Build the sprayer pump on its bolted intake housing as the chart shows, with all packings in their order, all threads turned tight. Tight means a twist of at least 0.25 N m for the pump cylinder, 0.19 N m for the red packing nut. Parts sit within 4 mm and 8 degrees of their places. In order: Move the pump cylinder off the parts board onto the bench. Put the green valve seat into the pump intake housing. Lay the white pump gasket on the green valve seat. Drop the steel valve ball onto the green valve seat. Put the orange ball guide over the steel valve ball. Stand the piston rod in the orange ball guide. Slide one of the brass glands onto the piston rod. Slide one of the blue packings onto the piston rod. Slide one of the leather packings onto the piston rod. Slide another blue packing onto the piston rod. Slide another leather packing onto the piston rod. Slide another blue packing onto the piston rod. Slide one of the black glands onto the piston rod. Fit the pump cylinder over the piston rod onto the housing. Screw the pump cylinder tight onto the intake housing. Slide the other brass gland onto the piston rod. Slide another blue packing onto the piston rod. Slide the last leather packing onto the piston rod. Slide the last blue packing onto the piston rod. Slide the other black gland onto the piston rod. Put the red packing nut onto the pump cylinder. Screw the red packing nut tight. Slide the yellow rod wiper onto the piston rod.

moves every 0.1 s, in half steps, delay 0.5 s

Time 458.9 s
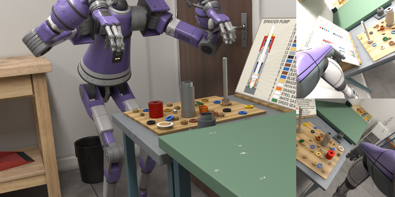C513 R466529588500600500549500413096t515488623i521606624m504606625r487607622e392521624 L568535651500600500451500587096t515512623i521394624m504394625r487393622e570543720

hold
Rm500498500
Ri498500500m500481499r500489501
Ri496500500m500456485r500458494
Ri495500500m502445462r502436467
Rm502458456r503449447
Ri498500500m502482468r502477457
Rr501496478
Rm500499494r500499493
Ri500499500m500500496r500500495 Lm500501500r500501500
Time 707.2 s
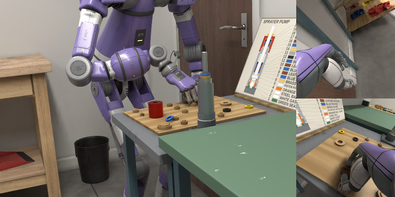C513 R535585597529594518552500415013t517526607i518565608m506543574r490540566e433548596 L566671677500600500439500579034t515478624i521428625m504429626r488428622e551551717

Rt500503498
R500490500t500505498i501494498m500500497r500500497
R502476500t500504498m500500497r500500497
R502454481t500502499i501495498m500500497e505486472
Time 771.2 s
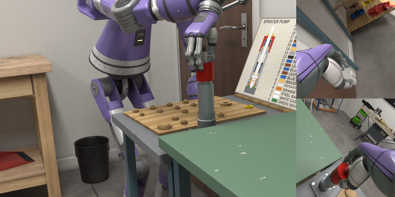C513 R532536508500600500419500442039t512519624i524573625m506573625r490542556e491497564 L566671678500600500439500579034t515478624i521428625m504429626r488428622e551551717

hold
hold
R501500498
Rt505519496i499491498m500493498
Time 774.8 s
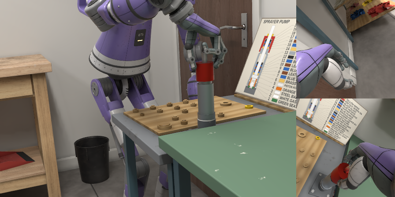C513 R533536508500600500599500511042t515518625i524575625m507575625r490540566e460499555 L566671677500600500439500579034t515478624i521428625m504429626r488428622e551551717

R500500500501610498500r500500497
R502500500500612498500
R502500500500610500500r500501497e575500502
R501500498500612500500
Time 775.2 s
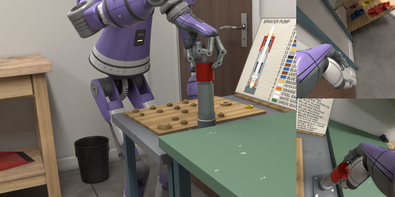C513 R532536508499600500587500451040t515520624i525575625m506575625r490540562e448503556 L566671677500600500439500579034t515478624i521428625m504429626r488428622e551551717

R501500498500612500500
R501500498500608502500t503522495m500490497r500501499
R500500500500604502500
R500500500500594502500
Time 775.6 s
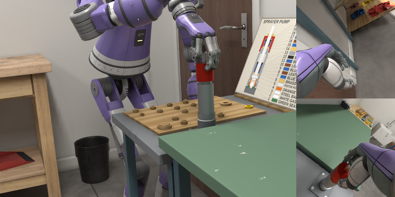C513 R532537508500600500528500404040t514519624i525574625m506574625r490540559e457504556 L566671677500600500439500579034t515478624i521428625m504429626r488428622e551552717

R501500498500584500500i498491498r500501499
R500500500500558500500
R500500500500528500500
Rt506523495
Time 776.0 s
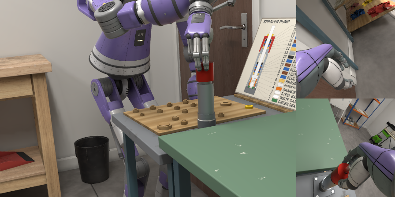C513 R532537508500600500452500413040t513518624i524573625m506574625r490542556e479502560 L566671677500600500439500579034t515478624i521428625m504429626r488428622e551552717

hold
Rt505521496i498491499m500491498
R500498498500494500500t502509499i499496500m500496499
R500498498500484500500t499500500i501500500m500501500e481506488
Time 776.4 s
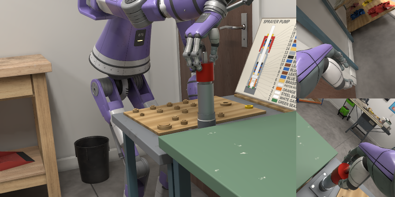C513 R532537508500600500415500447040t513518624i524573625m506574625r490543555e493496565 L566671677500600500439500579034t515478624i521428625m504429626r488428622e551552717

R501500498500460500500t499499500i500501500
R500500500500430500500t499499500i500502500m500502500
R499502502502410501500t499498500i500503500m500502500e397534466
R498500500502396500500
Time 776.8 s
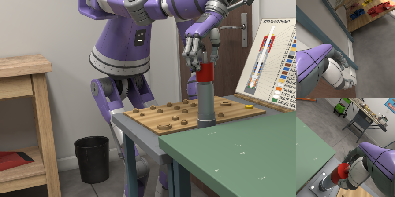C513 R532536508500600500415500447041t514518624i524574625m506574625r490543555e493496565 L566671677500600500439500579034t515478624i521428625m504429626r488428622e551552717

R498502500502390500500
R498500500500386500500
R500500502500388500500r500499502e403500489
R500500502502386500500t501501500r500499505
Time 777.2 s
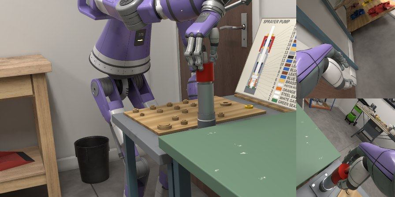C513 R533536508500600499438499421045t514516625i524575625m506576625r490543555e479502560 L566671677500600500439500579034t515478624i521428625m504429626r488428622e551551717

R500500500502388500500r500499506
R500498498501388498500r500499505
R500498498501390498500r500499504e481482497
R500500498501396498500r500499503
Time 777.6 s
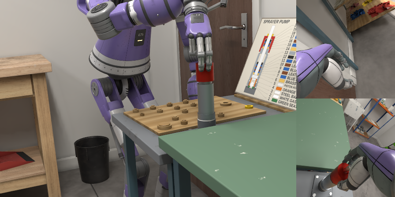C513 R532536508499600499521500402048t513515625i524577625m506577625r490543556e457504556 L566671677500600500439500579034t515478624i521428625m504429626r488428622e551551717

R500498498501398498500i499500500m501500500
R502500500501406498500m501500500
R502498500500414498500r500500501
R502498500500428500500
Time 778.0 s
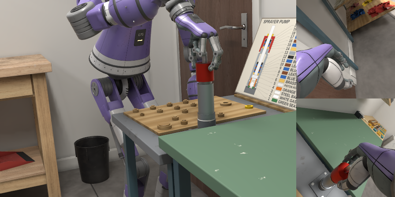C513 R532537508499600500585501447047t514515625i524578625m506577625r490541562e448502556 L566671677500600500439500579034t515478624i521428625m504429626r488428622e551551717

R500498500500460500500
Rt501500500
R498502499498498500500r500500501
hold
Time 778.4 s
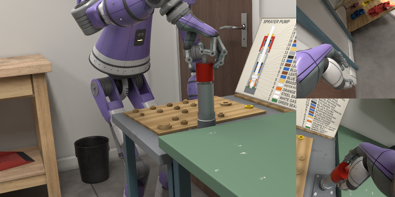C513 R532537508500600500599500512048t514515625i523578625m507578625r490540564e460498555 L566671677500600500439500579034t515478624i521428625m504429626r488428622e551551717

R500500500
hold
hold
hold
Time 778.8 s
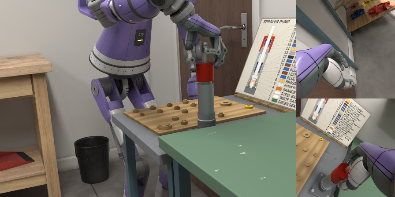C513 R532536508500600500595500530048t514515625i523578625m507578625r490540565e467495555 L566671677500600500439500579034t515478624i521428625m504429626r488428622e551551717

R500500500500506500500t500502500i500498500m500498500
R500500500500514500500t500505500i500495500m500495500
R500500500500520500500t500505500m500495500
R500502500500528500500t500505500i501500500m500499500
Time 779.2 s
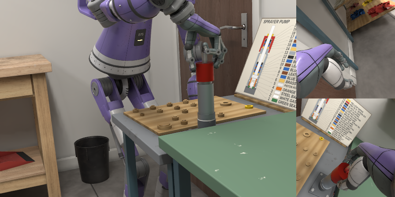C513 R532536508500600500595500530048t515515625i523578625m507578625r490540566e467495555 L566671677500600500439500579034t515478624i521428625m504429626r488428622e551551717

R500502498500556500500t501508499i500497500m499496499e435518497
R500502498500584500500t502516497i499493499m499492498r500500497
R499500502502598500500t503522495i498488498m499489497
R500500502501604498500m500489496r500500497e458522506
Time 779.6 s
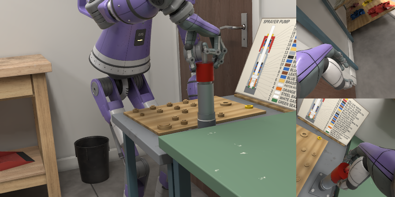C513 R532536508500600500598500522043t514517625i524575626m507575626r490540566e464497555 L566671677500600500439500579034t515478624i521428625m504429626r488428622e551551717

R502500501500606498500t503522495i498486497m500487496r500500497
R502500501500610498500
R502500501500610500500m500488497r500500497
R502500501500612500500
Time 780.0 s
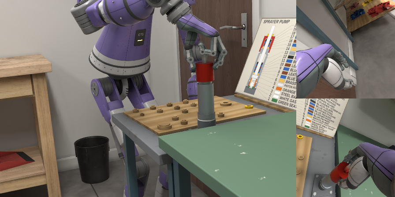C513 R532537508499600500595501470041t514520624i524576626m506575626r490540564e450500555 L566671677500600500439500579034t515478624i521428625m504429626r488428622e551551717

R504500499500612500500m500489497r500501497e581498505
R504500499500610500500
R502500500500608500500
R502498500500610502500i499489498r500501498
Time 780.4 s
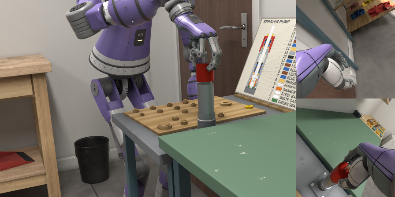C513 R532537508500600500548500412040t514519624i524575625m506574625r490540560e451503556 L566671677500600500439500579034t515478624i521428625m504429626r488428622e551551717

R502498500500602502500
R502500500499590502500
R502498500499576502500t506524494r499501499
R502498500500548502500
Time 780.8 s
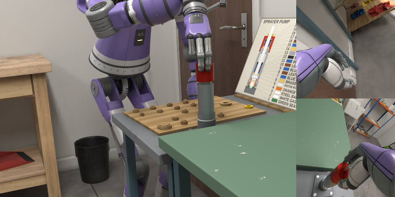C513 R532537508501600500462501408040t513518624i523574625m506573625r490541558e469503558 L566671677500600500439500579034t515478624i521428625m504429626r488428622e551551717

hold
Rt508524495
hold
R500500498500500500500
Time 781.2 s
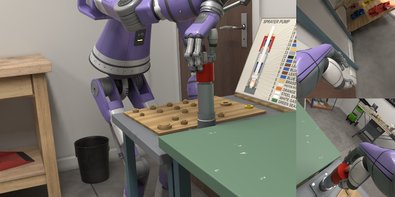C513 R532537508501600500419500442040t512518624i524573625m506573625r490542556e490497564 L566671677500600500439500579034t515478624i521428625m504429626r488428622e551551717

hold
hold
hold
R501500498502492501500t507520496i499492498m500492497
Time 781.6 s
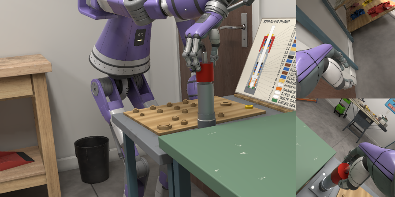C513 R532537508500600500415500448040t513518624i524573625m506573625r489543555e493496566 L566671677500600500439500579034t515478624i521428625m504429626r488428622e551551717

R501498498502480501500t503508499i500497499m500497499
R501498498500452500500t500499500i500501500m500501500
R500500498500424500500t499499500i500501500m500501500
R499500502502404501500t499499500i500502500m500502500
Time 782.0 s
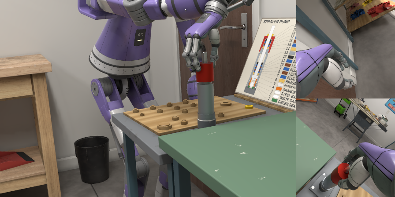C513 R532537508501600499415500448041t513518624i523573625m506573625r489543555e493496565 L566671677500600500439500579034t515478624i521428625m504429626r488428622e551551717

R499500504502392501500t499499500i500503500m500502500e390522471
R499500502502386501500t499498500i500503500m500503500
R499502502502388501500
R499502502502388501500t500499500r500499502
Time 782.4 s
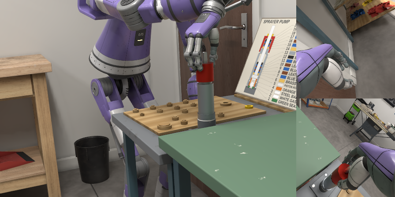C513 R533537507501600499435499424044t514515624i523574625m506575625r489543555e483502561 L566671677500600500439500579034t515478624i521428625m504429626r488428622e551551716

R499500502502386501500t501501500r500498504e420490493
R498500500502388500500t502502500r501497506
R500498498502388500500r501498506
R500500498502392500500r501499506
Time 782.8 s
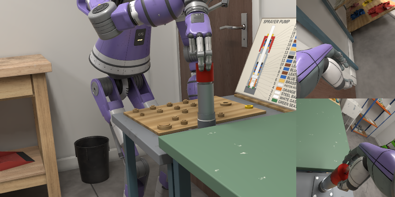C513 R533537508500600499507499400049t513513625i523577625m506577625r489543555e461505557 L566671677500600500439500579034t515478624i521428625m504429626r488428622e551551716

R501498498501396498500r500500504
R502498500501400498500
R500498500502408500500
R500500500500412500500
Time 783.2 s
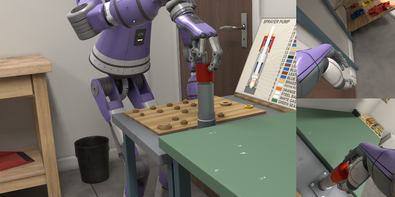C513 R532537508499600500582501443048t514515625i523578625m506578625r490540562e449503556 L566671677500600500439500579034t515478624i521428625m504429626r488428622e551551716

R500500502500438498500
R500498502500470498500
hold
hold
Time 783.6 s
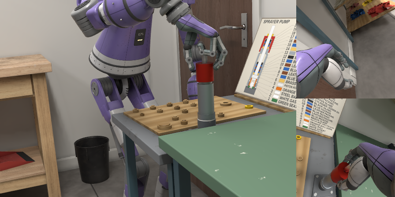C513 R532537508500600500600500502048t515515625i523578625m506578625r490540565e458500555 L566671677500600500439500579034t515478624i521428625m504429626r488428622e551551716

Rt500501500m500499500r500500501
R502502500499506502500t500505500i500495500m500495500
R500502500499512502500
R498502500500518500500t500505500i500495500m500495500
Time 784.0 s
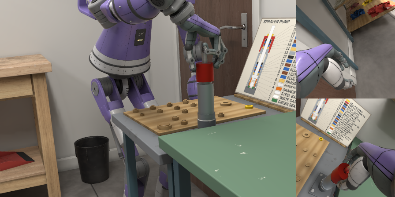C513 R532536508501600500595499530048t515515625i523578625m506578625r490540565e467495556 L566671677500600500439500579034t515478624i521428625m504429626r488428622e551551716

R498502499500528500500t501504499i500499500m500498499
R500502498500556500500t503512498i499495499m500494498r500500498
R500502498500586500500t503520496i499491498m500490497r500500497e419524499
R498500500500598498500t503521495i499489498m500490497e431526505
